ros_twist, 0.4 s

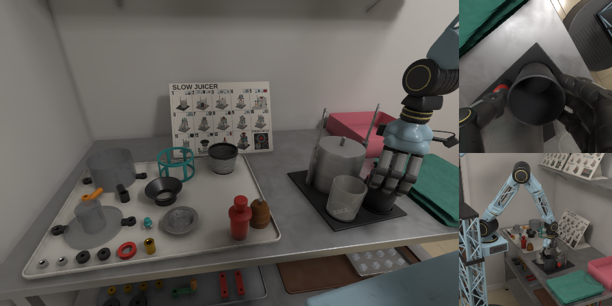R 465 -251 113, 0 0 -100, -70 71 0, 78, tips 0 -51 176, 30 43 178, 0 51 178, -30 43 178. Camera 83 333 500, 83 -24 -51, -28 -96 1

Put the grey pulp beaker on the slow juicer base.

twist: {linear: {x: 0.000, y: -0.001, z: -0.015}, angular: {x: 0.00, y: 0.00, z: 0.00}}
gripper: {position: 0.063}
thumb: {thumb_x: 0.000, thumb_y: 0.000, thumb_z: 0.000}
index: {index_x: 0.000, index_y: 0.000, index_z: 0.000}
middle: {middle_x: 0.000, middle_y: 0.000, middle_z: 0.000}
ring: {ring_x: 0.000, ring_y: 0.000, ring_z: 0.000}
